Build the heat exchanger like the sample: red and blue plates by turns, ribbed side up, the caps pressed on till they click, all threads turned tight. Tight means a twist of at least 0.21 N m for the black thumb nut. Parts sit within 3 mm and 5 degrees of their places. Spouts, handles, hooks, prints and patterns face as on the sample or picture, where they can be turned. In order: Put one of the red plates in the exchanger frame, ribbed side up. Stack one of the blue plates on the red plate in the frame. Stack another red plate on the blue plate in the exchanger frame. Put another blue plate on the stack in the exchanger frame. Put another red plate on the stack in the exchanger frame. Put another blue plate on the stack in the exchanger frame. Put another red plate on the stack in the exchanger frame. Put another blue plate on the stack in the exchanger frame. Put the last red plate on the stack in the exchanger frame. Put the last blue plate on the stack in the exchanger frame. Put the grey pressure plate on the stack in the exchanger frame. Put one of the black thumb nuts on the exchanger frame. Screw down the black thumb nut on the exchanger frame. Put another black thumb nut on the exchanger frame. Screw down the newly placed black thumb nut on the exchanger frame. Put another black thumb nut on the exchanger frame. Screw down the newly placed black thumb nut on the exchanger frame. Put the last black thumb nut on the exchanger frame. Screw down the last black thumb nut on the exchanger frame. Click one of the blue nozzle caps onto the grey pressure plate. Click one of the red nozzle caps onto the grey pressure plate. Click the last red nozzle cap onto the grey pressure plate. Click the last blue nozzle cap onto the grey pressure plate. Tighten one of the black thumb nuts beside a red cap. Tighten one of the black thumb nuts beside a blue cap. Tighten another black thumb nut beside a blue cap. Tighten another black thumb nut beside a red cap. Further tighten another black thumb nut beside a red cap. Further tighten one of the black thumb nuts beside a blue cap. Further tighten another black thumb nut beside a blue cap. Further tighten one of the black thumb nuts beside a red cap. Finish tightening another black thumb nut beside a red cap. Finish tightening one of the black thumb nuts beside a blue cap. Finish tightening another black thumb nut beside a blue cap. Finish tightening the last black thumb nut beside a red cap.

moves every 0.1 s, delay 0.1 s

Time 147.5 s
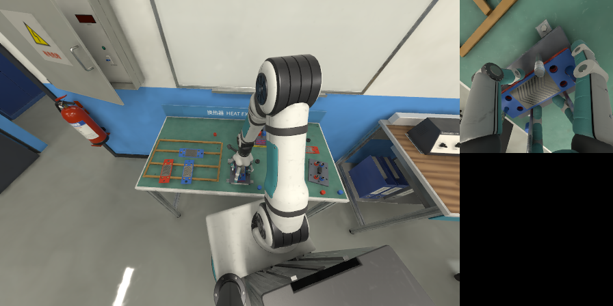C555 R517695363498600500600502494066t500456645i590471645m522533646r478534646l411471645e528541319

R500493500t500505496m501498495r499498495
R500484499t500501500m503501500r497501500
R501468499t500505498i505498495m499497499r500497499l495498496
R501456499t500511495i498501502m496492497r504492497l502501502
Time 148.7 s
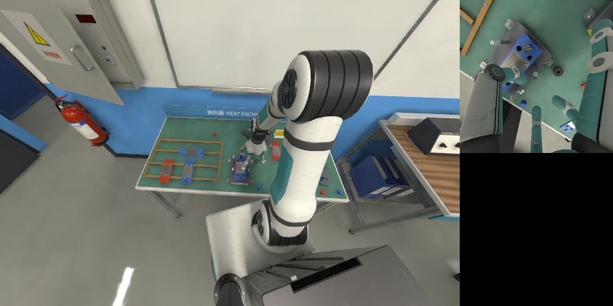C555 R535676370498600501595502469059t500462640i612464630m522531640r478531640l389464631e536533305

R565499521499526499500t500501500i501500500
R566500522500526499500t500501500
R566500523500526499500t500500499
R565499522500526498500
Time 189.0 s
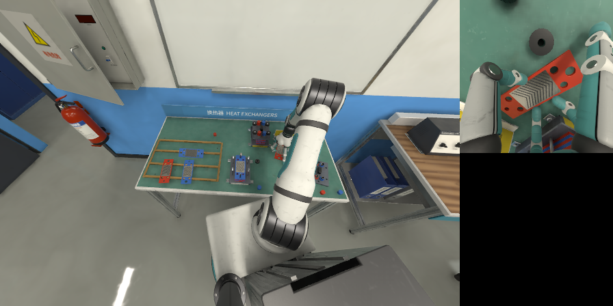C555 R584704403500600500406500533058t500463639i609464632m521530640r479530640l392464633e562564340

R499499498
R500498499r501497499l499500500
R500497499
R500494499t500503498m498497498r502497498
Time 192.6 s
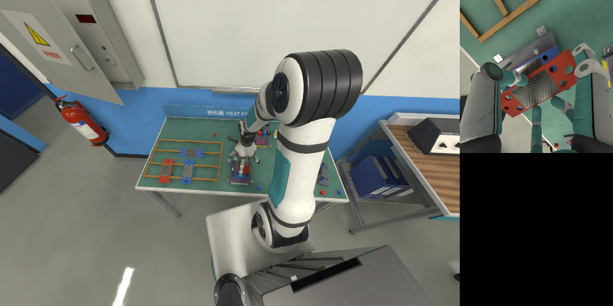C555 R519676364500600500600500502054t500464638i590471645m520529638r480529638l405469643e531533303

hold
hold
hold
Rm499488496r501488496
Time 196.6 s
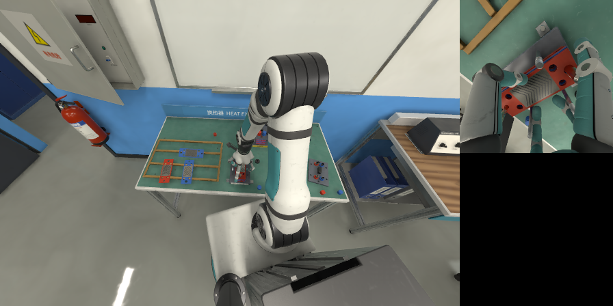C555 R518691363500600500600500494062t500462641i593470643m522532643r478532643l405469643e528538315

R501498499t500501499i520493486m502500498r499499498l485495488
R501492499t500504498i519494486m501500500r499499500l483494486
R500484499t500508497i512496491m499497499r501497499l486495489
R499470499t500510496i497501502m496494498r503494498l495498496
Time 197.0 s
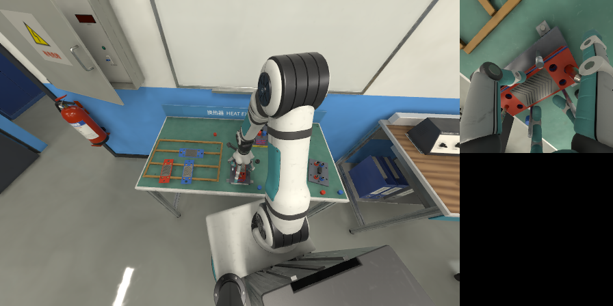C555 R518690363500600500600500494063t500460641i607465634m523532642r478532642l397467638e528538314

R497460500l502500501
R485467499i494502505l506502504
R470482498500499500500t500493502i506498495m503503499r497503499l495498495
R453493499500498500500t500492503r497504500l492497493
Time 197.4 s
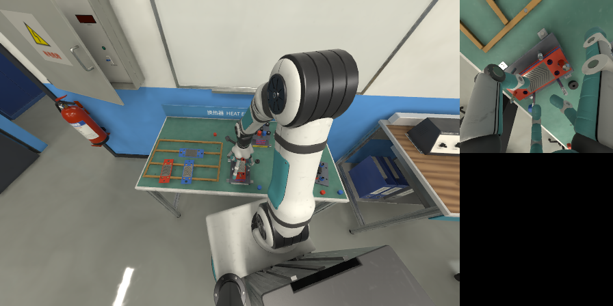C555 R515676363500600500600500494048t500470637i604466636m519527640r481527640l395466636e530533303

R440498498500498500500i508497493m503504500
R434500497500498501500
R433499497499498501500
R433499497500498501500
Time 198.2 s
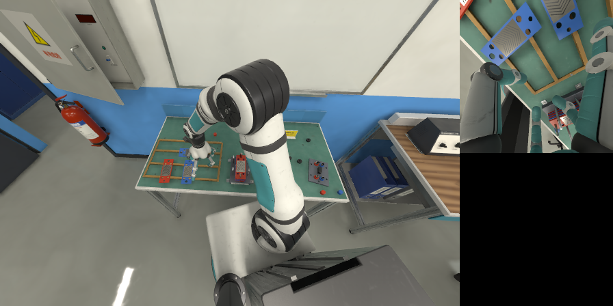C555 R461675361501600500600499500060t500462640i613463629m522531640r478531640l388463630e508539307

R454522498500498502500
R471533499
R486538499
R496531499
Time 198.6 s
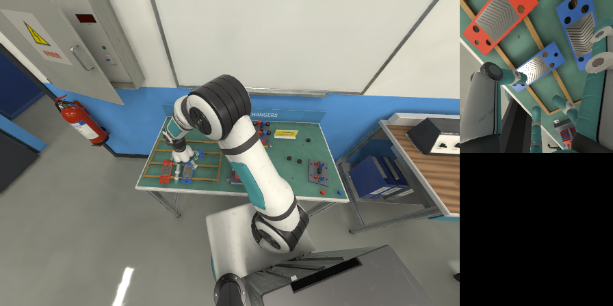C555 R440686360500600500600500502060t500462640i613463629m522531640r478531640l388463629e493551313

R500518500
R502507500
hold
hold
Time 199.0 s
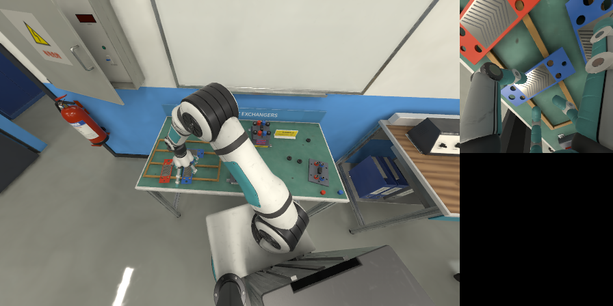C555 R439693360500600500600500502060t500462640i613463629m522531640r478531640l388463629e490554315

hold
hold
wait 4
R501507499
R501514499500499499500
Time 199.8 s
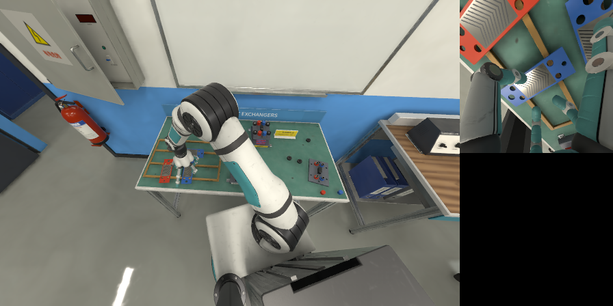C555 R439693360500600500600500502060t500462640i613463629m522531640r478531640l388463629e490554315

R500514500
R500511500500500500500
R501508499
R502506499
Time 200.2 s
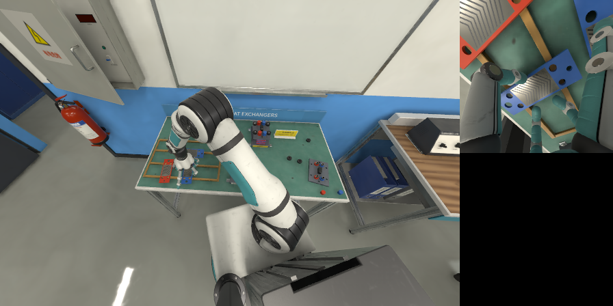C555 R439700360501600500600499503060t500462640i613463629m522531640r478531640l388463629e488557317

R501504500t500501499
R501503500
hold
Rt500499501
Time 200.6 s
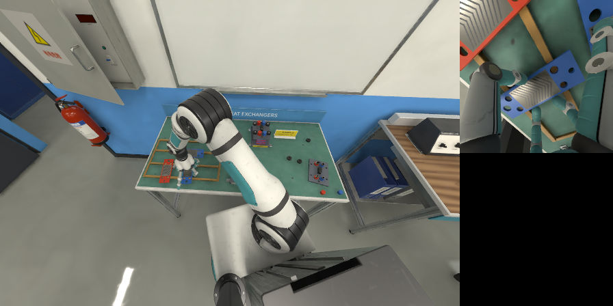C555 R439701360500600500600500503060t500463639i613463629m522531640r478531640l388463629e487559318

R502501499t500502500m499498500r501498500
Rt500505499i497501503m498496499r502496499l503501502
Rt500505498i496502504l504502504
Ri495502504l505502505
Ri495502504l504502504
Ri496501503l502501502
R502500499l500500499
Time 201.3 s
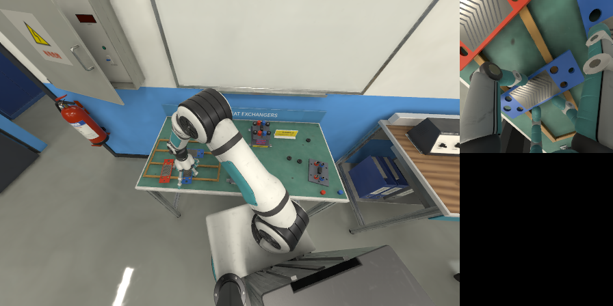C555 R439701360500600500600500503058t500464638i607465633m522530640r478530640l392465634e487559318

hold
R502499499
R502498499
R502497499i499500501m499498499r501498499
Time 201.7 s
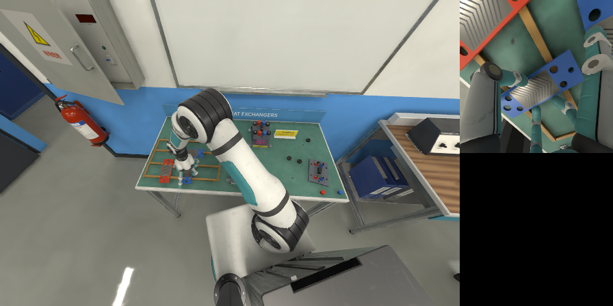C555 R439701360500600500600500503055t500465638i605466635m521529640r479529640l395466636e487558318

R501493499t500504499l496499497
R501489500t500505498i498501502m498497498r502497498l497499497
R501486500t500506497i497501502m498496498l498499498
R501485499i496501503r502496498
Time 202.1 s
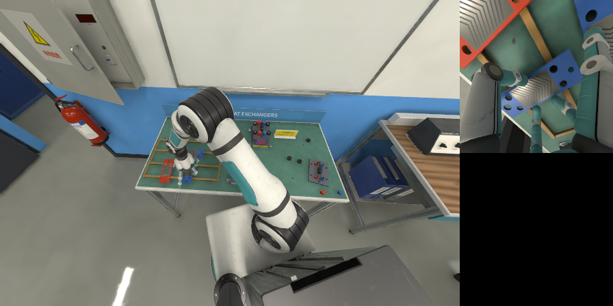C555 R439698360500600500600500503055t500465638i605466636m521529639r479529640l394466636e488557317

R501489499t500507497m498495498r502495498l504501503
Rt500508496i496501502m498494497l505502504
Rt500509495i497501502r502494497l506502504
Ri497501502m497493497
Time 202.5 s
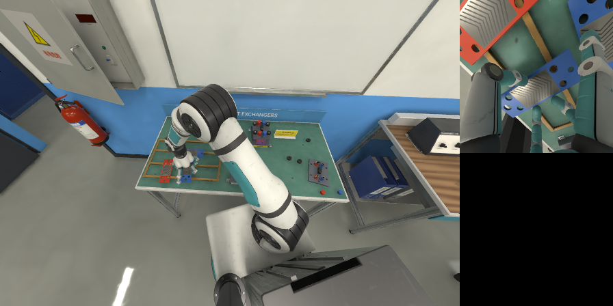C555 R439695360500600500600500503055t500465638i601467639m520529639r480529639l397466637e490555316

R501498500t500510495i497501502m497492497r503493497l503501502
R503493499500497500500t500511494i496502502m497492496r503492497l505501503
R507485499500493500500
R516470500500484500500t500513493i496501502m496490496r504491496l504501502
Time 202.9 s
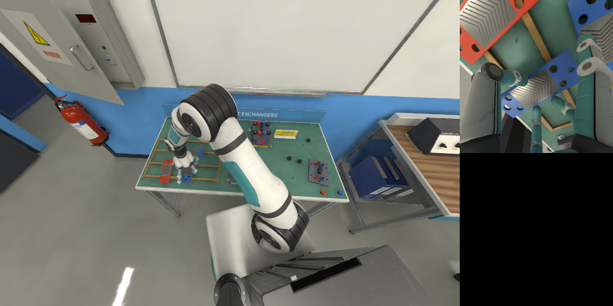C555 R440694360501600500600499505055t500465638i596468641m520529639r480529639l401468640e490554315

R524459501500474500500i497501502r504490496l504502502
R530461501500467500500t500514492i496501502l504502502
R533471501500464500500m496489495l504502502
R533485501500463500500
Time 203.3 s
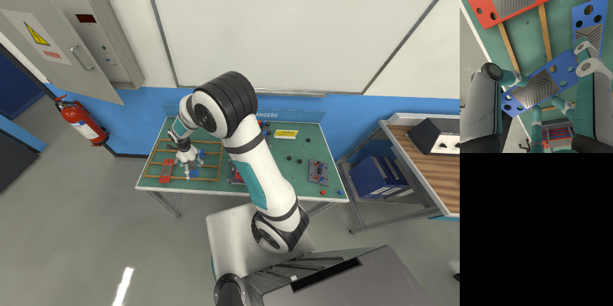C555 R449679360500600500592500539055t500465638i593470643m520529639r480529639l407470643e500544310

R533495501500462500500i498501501l503501501
R534499501499462499500
R534499501500462499500
R534499500500462500500
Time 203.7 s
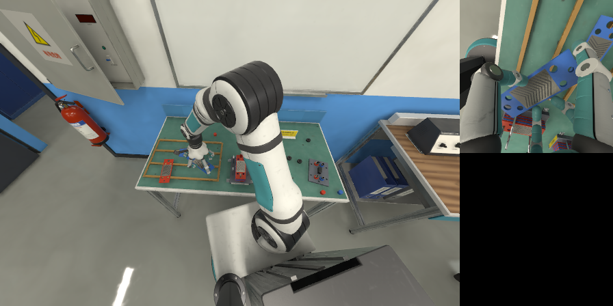C555 R465676361500600500551500586055t500465638i590471645m520529639r480529639l411471645e510539307

R534499500500462500500
R534499501500462500500
R533499501500462500500r503489496
R533499501500462499500
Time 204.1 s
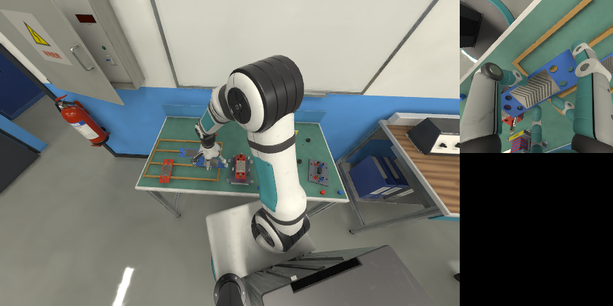C555 R477676362500600500503500600055t500465638i590471645m520529639r480529639l411471645e515537306

R534499501500462499500
R534499500500462500500
R533499501500462500500t500515491m497489496r502489496
R534499501500462500500
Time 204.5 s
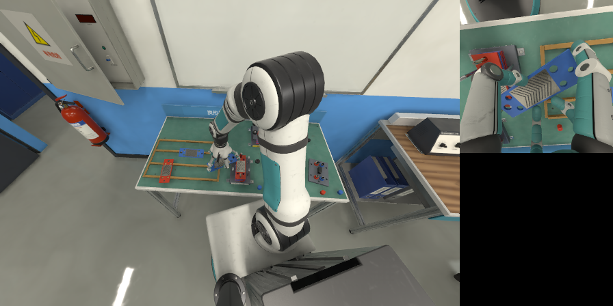C555 R491676362499600500449500586055t500465638i590471645m520529639r480529639l411471645e521535305

R534499501500462500500
R534499500501462499500
R532499500501464499500
R527499500500469500500
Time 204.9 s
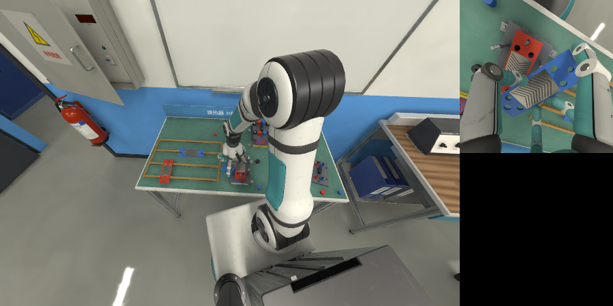C555 R505676363500600500410500544055t500465638i590471645m520529639r480529639l411471645e527533303

R522499500500475500500
R515501500500484499500m498488496
R508502500500492499500
hold
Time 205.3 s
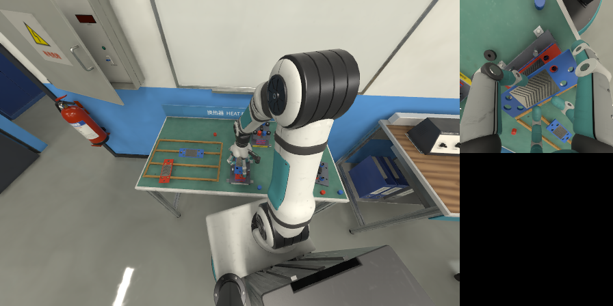C555 R515676363500600500400500509055t500465638i590471645m520529639r480529639l411471645e530533303

hold
hold
R500503499
R500506499
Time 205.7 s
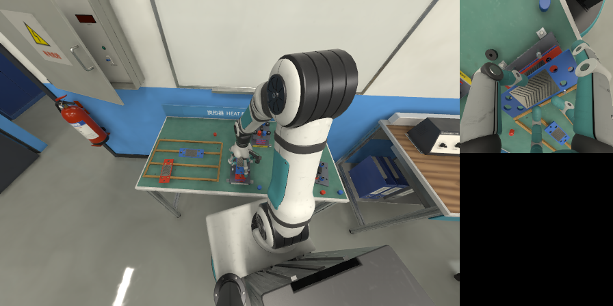C555 R515677363500600500400500506055t500465638i590471645m520529639r480529639l411471645e530533304

R500507499m499488495r501489496
R500506499
R501506499
R501506499
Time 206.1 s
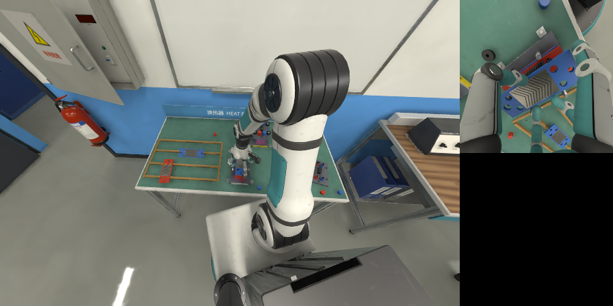C555 R515680363500600500400500506055t500465638i590471645m520529639r480529639l411471645e529534306

R501507500
R501507499
R501509499t500516490r500489496
R501511499
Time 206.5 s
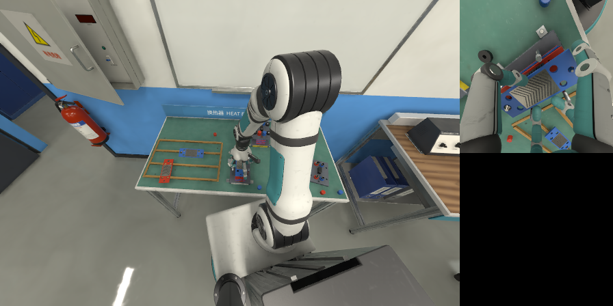C555 R515683363500600500400500506054t500465638i590471645m520529639r480529639l411471645e528535309

R501514499
R502513499
R501508499m500488496r499488497
R501504499
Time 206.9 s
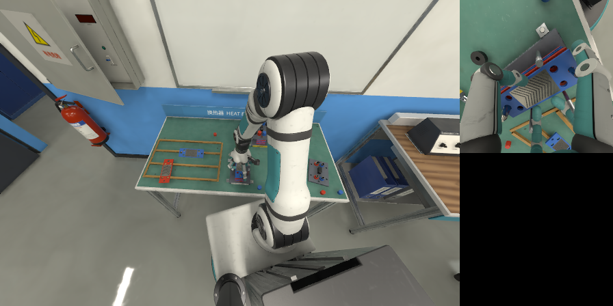C555 R515689363500600500400500506055t500465638i590471645m520529639r480529639l411471645e527538313

hold
Rt500512493m500491497r499491497
Rt500504498m500497499r500497499
Rt500500501m500500501r500501500
Rt500499501m501501501r499501501
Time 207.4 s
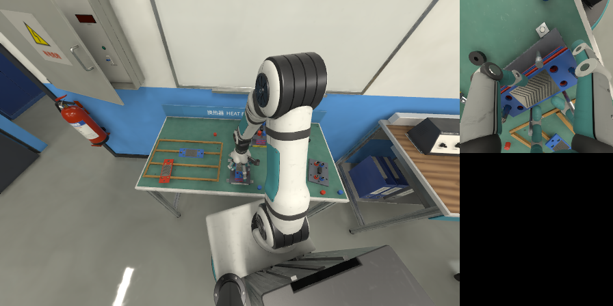C555 R515689363500600500400500506055t500465638i590471645m520529639r480529640l411471645e527538315

Rt500499502m501501502r498501502
Rm502501503r498501503
Rt500497503i503499499m502501503r498501503l497499499
Rm502501502r498500502
Rm502500501r498500501
hold
Rt500499500m502499500r498499500
hold
Rm503499500
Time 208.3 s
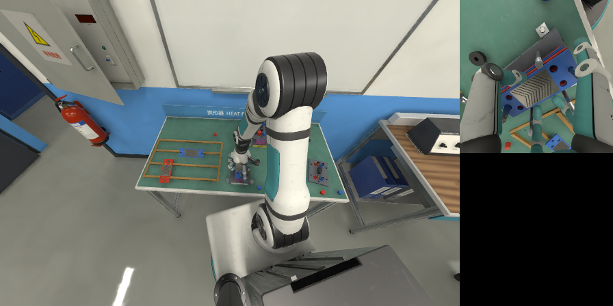C555 R515689363500600500400500506061t500461642i593470644m521532643r479532643l408470644e527538315

R502499499t500501499i520493485m503499499r497500499l479493485
R502493499t500502499i520493486m502500500r498500500l480493486
R501484499t500505497i514495490m500497499r500497499l486495490
R501472499t500508496i498501502m497494498r502494498l502501502
R501466499t500508497i494502505m497493498r503493498l506502505
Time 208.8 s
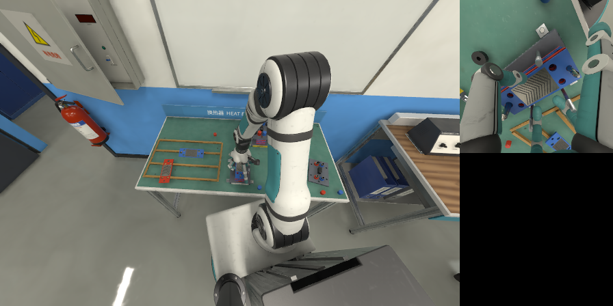C555 R515687363500600500400500507061t500463640i610464631m522533642r478533643l390464632e528537312

R500475500t500505498i494502505m498495498l506502505
R494489500t500493503i506498494m503503500r498503499l494498494
R478497500500499500500m503504500r497504499
R461499500m503504500
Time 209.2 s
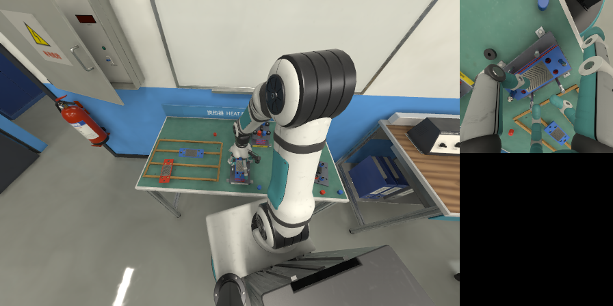C555 R513677363500600500400500506049t500469638i606466635m519527640r481527641l395466636e529533304

R446500499500498500500t500498500
R438500498500498501500t500500499
R434499498500498501500
R433499499500498501500t500499500
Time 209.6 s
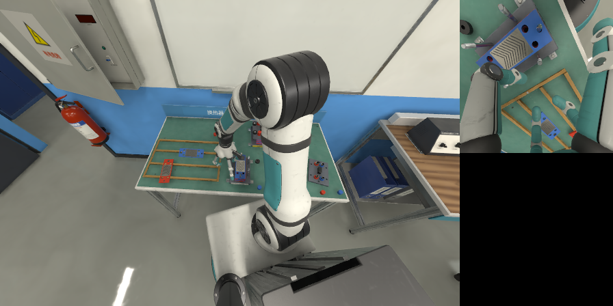C555 R492677363501600500400501504060t500462640i612463629m522531640r478531640l388464629e521535305

R433499499500498501500
R433499498500498501500l500500501
R433499498500498501500
R434499499500498501500
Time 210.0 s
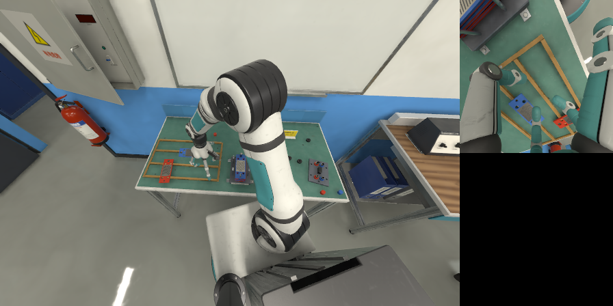C555 R463677362501600500400501501060t500461640i612463629m522531640r478531640l387463629e508540308

R434499499500498501500l501500500
R434499499500498501500
R434499498500498501500
R436500498500498502500l496499496
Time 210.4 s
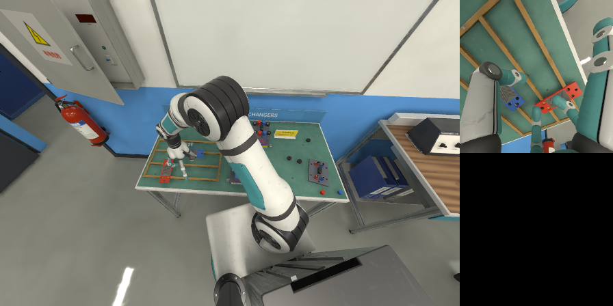C555 R433677362501600500400501498061t500461640i612463629m522531640r478531640l389464631e493549311

R444507499500498502500l496499496
R455517499
R472529499l496499496
R487535499
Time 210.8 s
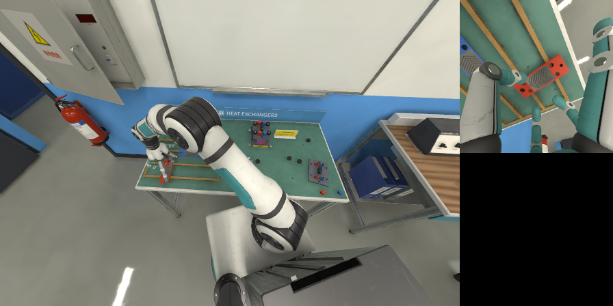C555 R407682361500600500400500496061t500461640i612463629m522531640r478531640l390464632e477565314

R497529500l496499496
R500517500
R502507500
hold
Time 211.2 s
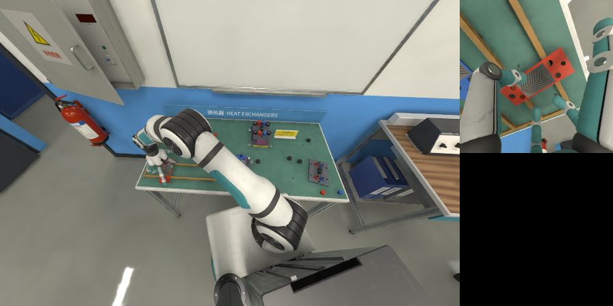C555 R405693361500600500400500496061t500461640i612463629m522531640r478531640l389464631e475571315

hold
hold
hold
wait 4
R501506499
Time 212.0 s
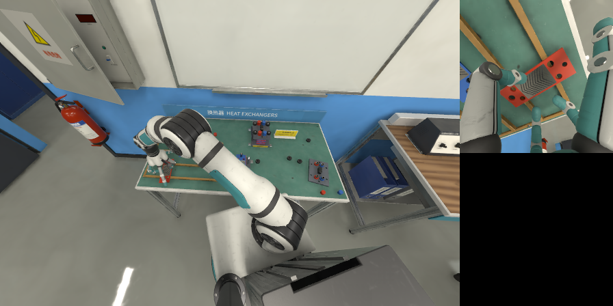C555 R405693361500600500400500496061t500461640i612463629m522531640r478531640l389464631e474571316

R501512499500499499500
R501514499
R500511499
R501508499
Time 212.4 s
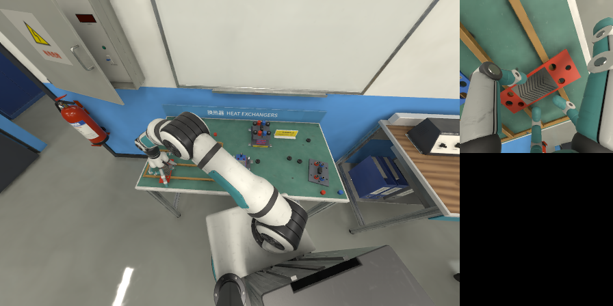C555 R405699361501600500400501495061t500461640i612463629m522531640r478531640l389464631e473574316

R501505500
R501503500
R501502499
R501501499t500501500
